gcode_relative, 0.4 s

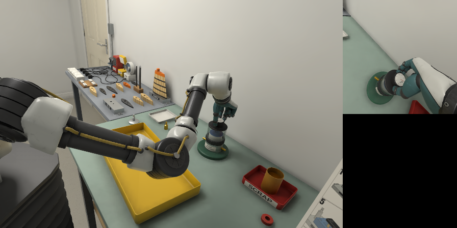R 513 -598 152, 1 1 -100, 90 -43 0, 37, tips 15 21 124, 24 72 125, 6 73 126, -10 40 60, -21 40 54. Base. Camera -242 -536 552, 87 16 -47, 22 -97 8

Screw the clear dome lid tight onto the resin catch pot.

G91 G1 X0.4 Y-0.3 Z-1.0 A-0.2 B0.0 C-41.2 S22.1
M100 (ring) 0.1 1.0 -2.6
M100 (little) -0.7 1.1 -3.0
